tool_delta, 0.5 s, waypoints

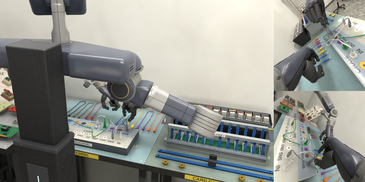R -38 665 1253, -22 95 22, -61 -31 73, 12, tips 16 28 124, 15 65 125, 7 43 74, -10 40 66, -22 39 59. L -129 713 1408, 1 100 0, -95 1 32, 6, tips 18 -32 106, 18 -62 108, 7 -43 75, -10 -40 66, -21 -39 60. Base. Camera 787, 0 39 92, 100 -1 0

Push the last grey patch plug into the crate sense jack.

R502500502498498496499t500500500i500501500m500500500r500500500l500500500 L500500500500500500501t500500500i500500500m500499500r500500499l500500500 B500500500
